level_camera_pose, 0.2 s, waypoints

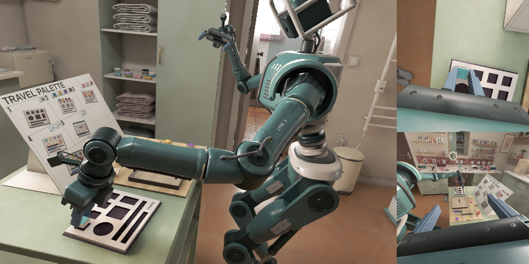R 66 47 1199, -36 24 -90, -91 -29 29, 110. L -238 422 483, -33 94 10, 28 0 96, 25. Base. Camera 460, 3 37 93, 100 -8 0
R516512550464524410409471529110 L441606371467594510528500596025 B500500500

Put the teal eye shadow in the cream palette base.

L441607371466594511529499596019
